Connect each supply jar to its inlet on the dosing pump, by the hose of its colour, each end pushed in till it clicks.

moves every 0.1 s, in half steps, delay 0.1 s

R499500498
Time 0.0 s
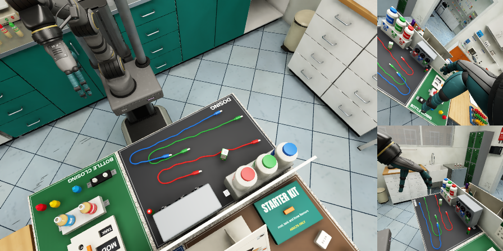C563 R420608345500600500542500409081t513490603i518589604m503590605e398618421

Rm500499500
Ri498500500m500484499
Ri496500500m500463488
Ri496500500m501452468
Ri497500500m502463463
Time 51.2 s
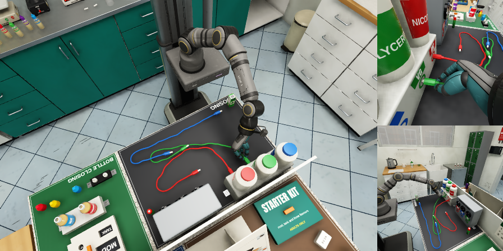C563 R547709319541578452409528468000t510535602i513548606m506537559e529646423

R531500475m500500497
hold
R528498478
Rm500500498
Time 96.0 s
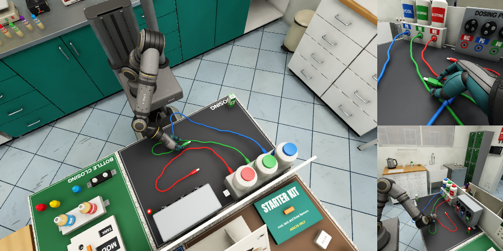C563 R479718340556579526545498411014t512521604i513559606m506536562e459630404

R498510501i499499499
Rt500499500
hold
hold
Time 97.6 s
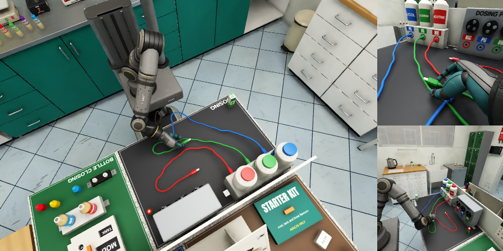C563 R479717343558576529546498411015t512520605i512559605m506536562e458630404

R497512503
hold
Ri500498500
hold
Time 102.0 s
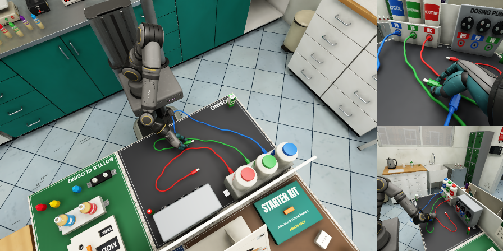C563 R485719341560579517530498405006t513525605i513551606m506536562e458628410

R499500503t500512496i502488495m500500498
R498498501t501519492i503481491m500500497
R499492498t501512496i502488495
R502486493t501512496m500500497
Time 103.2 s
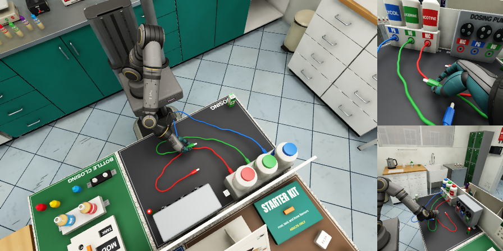C563 R488714335559579517530498405004t513527604i514550605m506537554e458628410

hold
Rm500501499
R497498497500502500500
R491482487497506499500
R485466472493512498500e477484507
R475454458488522496500
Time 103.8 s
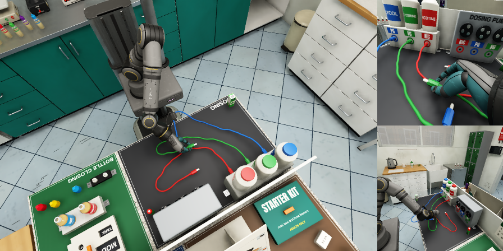C563 R488712333560579514527497404005t513527604i514550605m506538553e457628410

R471450451483532496500
R465454449480540497500
R464462452480544497500t502512496
R464472452481546501500
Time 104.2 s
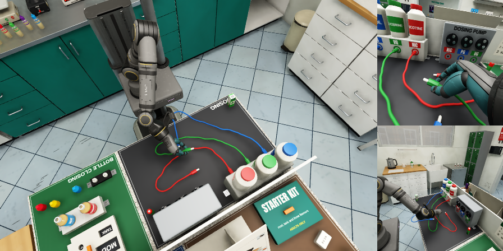C563 R483705325563578498511488401005t513527604i514550605m506538553e453625413

R463480454484546502500
R463484454488546502500i501489496
R463488454491548504500t501513496i501487495
R463492454495548504500
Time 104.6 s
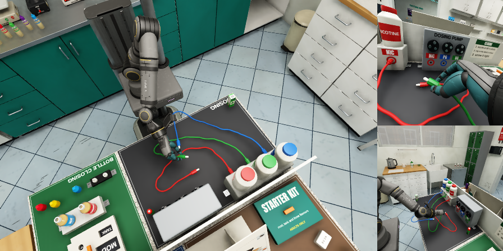C563 R478702317558577476486480403005t515527604i514550605m506538553e457626417

R466494455500548504500t501512496i502489496
R464496456503550503500t500512496
R464496456509548501500
R466498455512548498500
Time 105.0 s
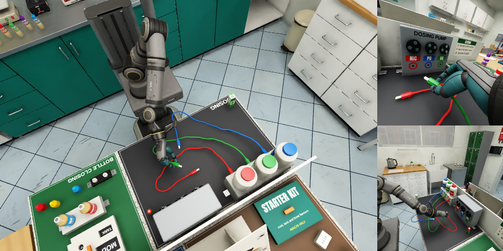C563 R471701310548579461461479410005t515527604i513550605m506538553e462629417

R466498455516546496500
R467500453516546492500
R469500452517544489500t499513496i502487495
R472502449520542486500t499511497i502488496
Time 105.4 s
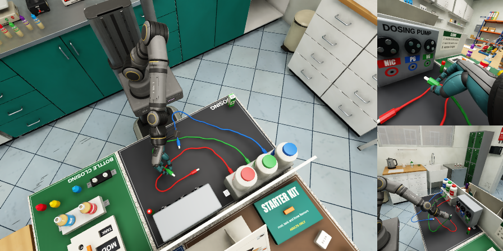C563 R466701302540581456439487422004t515527604i513550605m506538553e460629411

R473504446520542484500t499514496i502486495
R478506442521540481500t500517494i503484493
R483512438520540479500t501520493i504481492
R489520432519538478500t501522491i504479490e501540425
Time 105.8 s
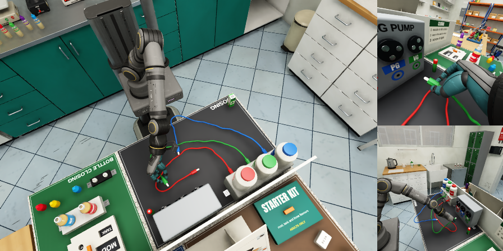C563 R462702294537582456422501437004t514527604i513549605m506538553e457631401

R495528427517536478500t501524490i505477489e515556421
R504534428512526482500t501525489i505476488e521564426
R511534434508514488500e521564436
R507524452
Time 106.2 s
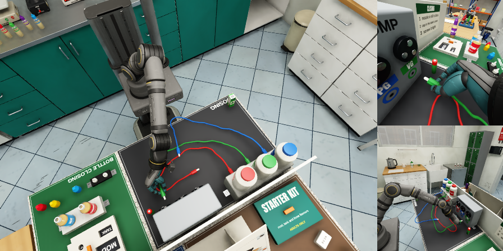C563 R461706282537582457413515454004t514527604i513549605m506538553e459640389

R504514473501502497500
R500504489t500522491i504478490
Rt500514495i503485494
Rt499511497i502489496
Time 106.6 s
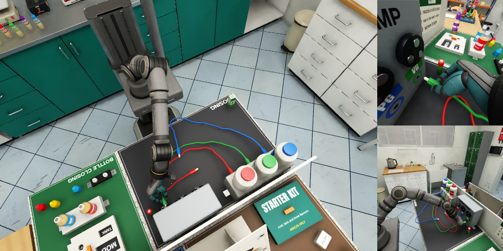C563 R462709278538582457412517455004t514527604i514550605m506538553e460643386

hold
hold
hold
hold
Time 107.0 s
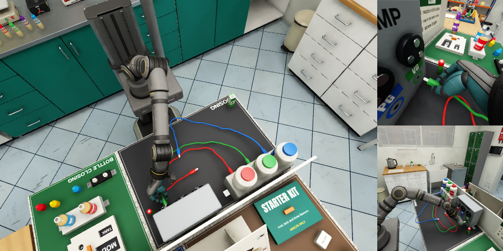C563 R462709278538582457412517455005t513526605i514550605m506538553e460643386

hold
R504500488508494505500e502518484
R511500479516490509500e499532470
R512500476516490509500e500536468
R509500479e501530476
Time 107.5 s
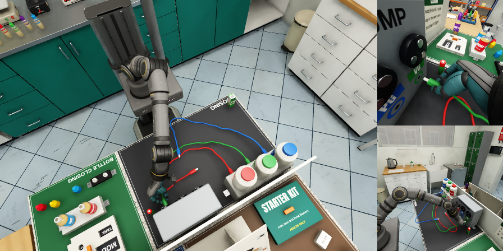C563 R463709276537585462413517453005t513526605i514550605m506538553e460647383

R508500486t502515495i502486495e504522483
R505500490t501512496i501489496e506518489
hold
R500500496t501512496i502489496
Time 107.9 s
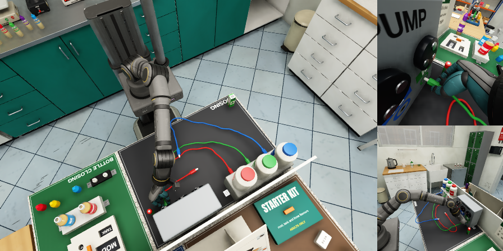C563 R465709274536587466414517452005t513526605i513550605m506538553e461650381

hold
Rt502513495i502487495
Rt502516494i503485494
Rt502519493i503483493
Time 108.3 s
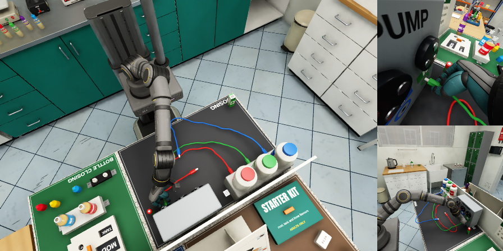C563 R465709273536587466414517452005t513526604i513550605m506538553e461650381

Rt503522491i504479490
R502498495t503524490i504477489
R505498490t504525489i505476488
R506498489
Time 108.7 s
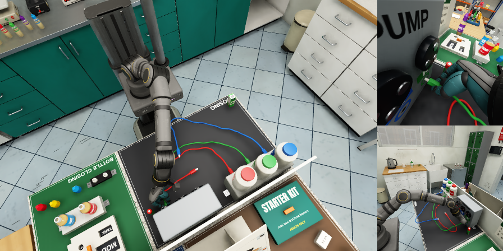C563 R465709273536587466414517452004t513527604i513549605m506538553e461651380

R508498488t504525489e505518492
R510500488e508520493
R513500489e510520492
R511500489
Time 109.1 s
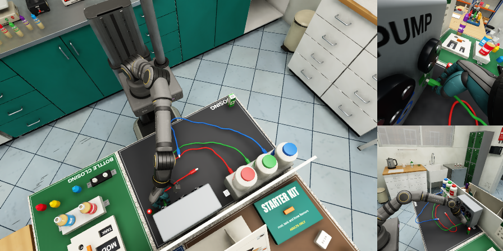C563 R465709272536587466414517453003t512528604i513549605m506538553e462653380

hold
hold
hold
hold
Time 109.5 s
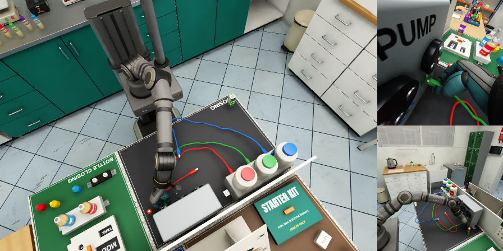C563 R466709272536587466414517453003t511528604i513550605m506538553e462654379

R503500497t503513496i502487495
R500500500499500498500t500499500i500499500
R498502505492506495500i500501500e521498520
R496504512484514491500t500498500i500501500
R494504517477520490500t500499500i500502500e547502544
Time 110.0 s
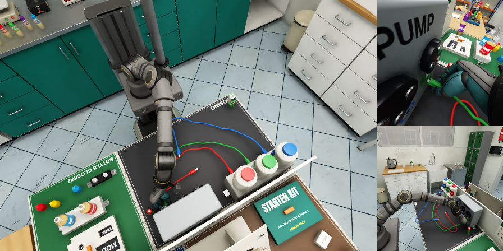C563 R466709272537585462413517454007t511526604i513552606m506538553e464653382

R491504521474522489500t500498500i500502500e546502547
R490504519472522487500t500497500i500503500
R490504519474522489500t500498500m500500501
R492504514479516491500t501499500m500499504
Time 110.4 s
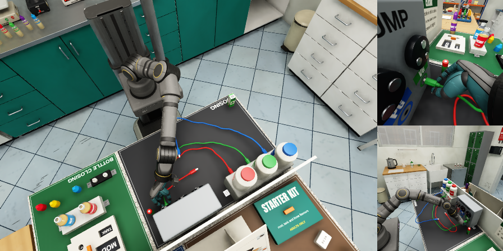C563 R465709275537575446409517463011t511523604i513555606m506538553e471654389

Rm500500505
R496500501495504498500m500500505
Rm500500503
Rt501499501
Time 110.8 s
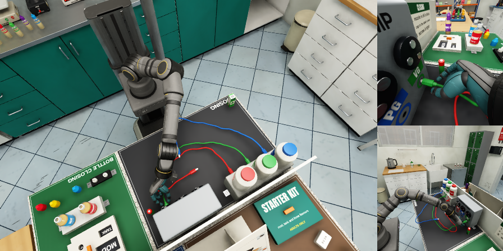C563 R464709276536572440408517465011t512523604i513556606m506537559e473654391

Rm500500502
R500500500t501502501i500496500m499500504
Rt500505500i500494500
Rt500506500i500494500
Rt500506500i501493500m500500501
Rt500505500i501494500
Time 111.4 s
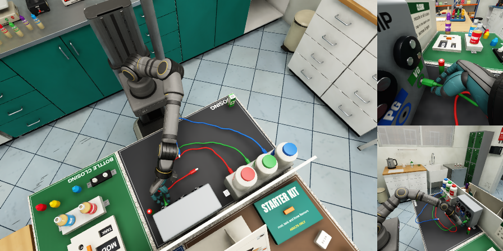C563 R464710276536572440408517465003t513528605i513550606m505537562e473654391

Rt500505500i501493500
R499498498t500504499
R501498497t501510497i501490496m500500498
R504496494t502518494i503482493m500500497
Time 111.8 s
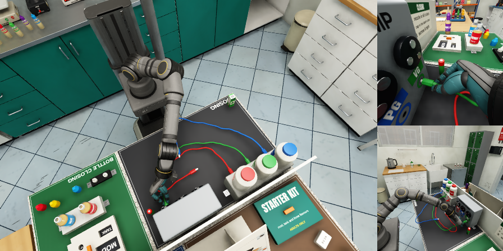C563 R464709276536572440408517465000t512529605i514546606m505537563e473654391

R508498493t502520493i503482492
R513498489t503522492i504480491m500500497
R516500485500500500500t503525490i504479489
R519500482t504525489i504475487m500500497
